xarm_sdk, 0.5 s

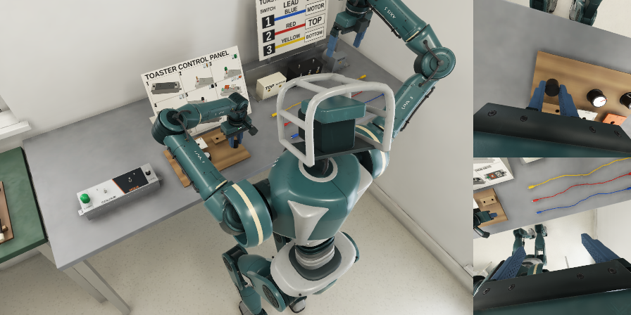R 336 -344 431, 0 0 -100, 0 -100 0, 110. L 422 8 63, 1 0 -100, -2 100 0, 26. Base. Camera -277 458 1016, 52 -34 -78, -51 -86 4
right.set_servo_cartesian([335.9, -343.9, 430.8, -180.0, 0.0, 0.0])
right.set_gripper_position(850)
left.set_servo_cartesian([421.5, 8.1, 62.8, -179.7, 0.5, -178.6])
left.set_gripper_position(201)
base.move(0.0, 0.0, 0.0)

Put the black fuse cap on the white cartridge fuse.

right.set_servo_cartesian([335.8, -343.8, 430.9, -180.0, 0.0, 0.0])
left.set_servo_cartesian([426.5, 74.4, 119.6, -179.7, 0.5, -158.9])
left.set_gripper_position(2)
base.move(-0.1, 0.1, 0.0)
